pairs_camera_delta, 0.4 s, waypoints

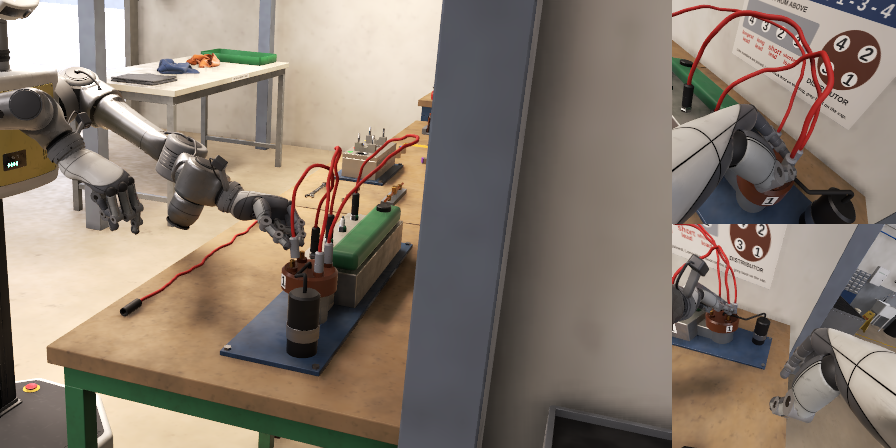R -374 0 1386, 13 87 48, 87 13 -48, 17, tips 15 27 135, 16 75 136, 7 47 80, -11 43 72. L -84 34 1505, 45 72 -52, -83 13 -54, 4, tips 16 -37 134, 18 -65 135, 7 -49 67, -11 -47 60. Base. Camera 673, 6 -95 -31

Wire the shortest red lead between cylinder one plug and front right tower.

R: position x=+0 y=+0 z=+0 grip=-1 thumb thumb_x=+0 thumb_y=+0 thumb_z=+0 index index_x=+0 index_y=+0 index_z=+0 middle middle_x=+0 middle_y=+0 middle_z=+0 ring ring_x=+0 ring_y=+0 ring_z=+0 | L: position x=-2 y=+13 z=+5 rotation rx=+0.6 ry=-0.1 rz=+0.4 grip=-4 thumb thumb_x=+4 thumb_y=-21 thumb_z=-7 index index_x=+2 index_y=+18 index_z=-7 middle middle_x=+0 middle_y=+0 middle_z=+0 ring ring_x=+0 ring_y=+0 ring_z=+0 | base forward=+0 left=+0 turn_left=+0.0
